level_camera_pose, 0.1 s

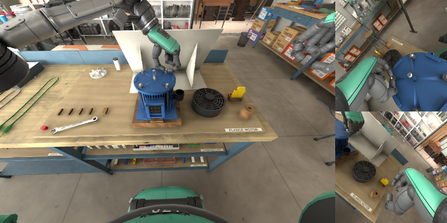R 321 136 248, 0 100 1, -21 -1 98, 11, tips 17 28 106, 18 65 107, 7 43 74, -10 40 66, -21 39 60. L 0 233 379, 0 100 0, -97 0 26, 1, tips 18 -34 107, 20 -57 109, 7 -44 65, -9 -40 58, -21 -41 53. Base. Head -2 43. Camera 412, 0 78 63, 100 0 0
R580534312500600501479499598011t500500500i500500500m500500500r500500500l500500500 L500558345500600500403500526001t500500500i500500500m500500500r500500500l500500500 B500500500 E500500

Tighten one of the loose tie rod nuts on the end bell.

Rl501500500 L500558345500600500405500530003t500502500i499498500m500500501r500500501l500500501
